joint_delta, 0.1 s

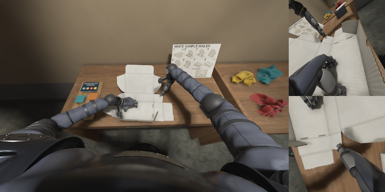R joints 57 9 -65 50 51 -96 -11, 537 -143 97, -53 -56 -64, 43 47 -77, 28, tips 56 104 74, 26 140 101, 4 153 102, -18 145 98, -39 122 87. L joints 18 45 -51 99 56 -41 -21, 431 163 17, 1 0 -100, -55 83 -1, 73, tips 15 -3 124, 21 -91 125, 4 -90 125, -12 -91 122, -28 -92 108. Torso joints 823. Base. Head 8 57. Camera 115 10 721, 54 8 -84, 14 -99 0

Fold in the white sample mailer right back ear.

R477514483580490488496499i501503496m500500500r500500500l499502497 L504489490470507496485507t499500500i500500500m498486502r500500500 T499 B500500500
